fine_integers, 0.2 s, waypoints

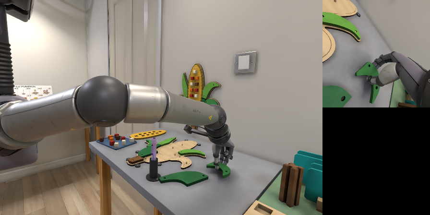R 593 -415 29, 0 0 -100, 100 7 0, 29, tips 13 17 104, 20 59 105, 6 59 105, -8 35 48. Base. Camera 99 -676 286, 65 75 -13, 76 -65 2
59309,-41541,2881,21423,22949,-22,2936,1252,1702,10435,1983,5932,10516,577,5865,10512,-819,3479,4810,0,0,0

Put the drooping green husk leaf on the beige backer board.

58464,-38151,5526,21343,23015,-62,1452,1381,3275,10081,1879,5038,10321,544,5143,10295,-817,3490,4796,7,-31,-1
